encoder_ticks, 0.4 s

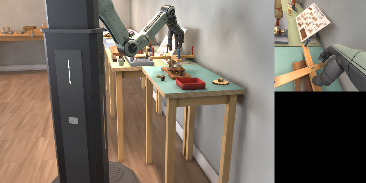R joints 42 26 104 11 -95 -14, 572 -360 968, -1 0 -100, 92 -39 -1, 68, tips 20 13 149, 31 100 150, 8 100 150, -13 48 80. Torso joints 639. Base. Camera -1243 -601 1216, 92 25 -29, 26 -97 -1
2520,2347,3236,2171,962,1887,68,20,13,149,31,100,150,8,100,150,-13,48,80,639,0,0,2048

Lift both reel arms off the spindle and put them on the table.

2522,2357,3216,2188,973,1869,68,20,12,149,30,100,150,8,101,150,-13,48,80,639,0,0,2048
